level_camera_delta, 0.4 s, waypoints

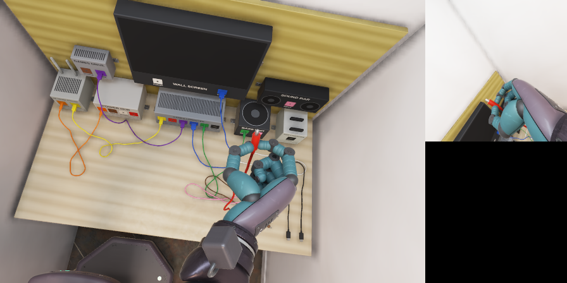R 100 378 129, -13 35 93, 99 0 14, 0, tips 19 37 106, 19 56 108, 7 45 63, -10 43 56, -22 42 51. Base. Camera 1158, 10 94 32, 99 -11 0

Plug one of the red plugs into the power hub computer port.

R501497499501500500500t503517489i503483489m500500500r500500500l501500500 B500500500
